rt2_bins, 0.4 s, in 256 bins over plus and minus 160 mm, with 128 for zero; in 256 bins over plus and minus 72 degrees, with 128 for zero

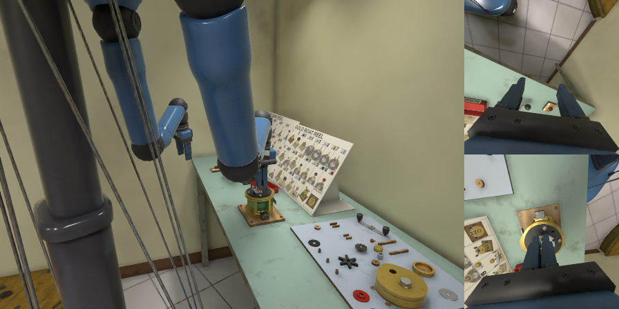R 462 78 138, 1 -1 -100, -93 38 -1, 8. L 390 504 163, 11 10 -99, 2 99 10, 64. Base. Camera -166 -581 527, 58 76 -30, 79 -61 -3

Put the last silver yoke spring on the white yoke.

0 129 128 125 128 129 128 241 128 128 128 128 128 128 81 128 128 128
